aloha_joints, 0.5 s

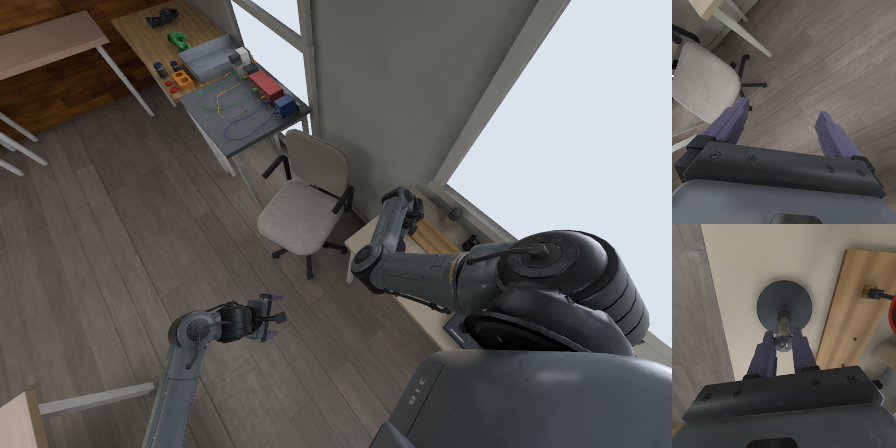R joints 33 -7 88 77 64 -52 31, 250 -523 133, 0 0 -100, 5 -100 0, 25. L joints 40 18 -64 82 -74 -32 164, 399 3 247, -8 -30 -95, -53 82 -22, 94. Torso joints 733. Base. Camera 199 -49 1046, 28 -35 -89, -78 -62 0
[0.692, 0.321, -1.109, 1.432, -1.299, -0.554, 2.863, 1.00, 0.581, -0.124, 1.545, 1.342, 1.114, -0.904, 0.536, 0.26, 0.733, 0.000, 0.000, 0.000]

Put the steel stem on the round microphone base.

[0.692, 0.320, -1.109, 1.432, -1.299, -0.553, 2.863, 1.00, 0.582, -0.120, 1.555, 1.324, 1.087, -0.896, 0.555, 0.14, 0.733, 0.000, 0.000, 0.000]
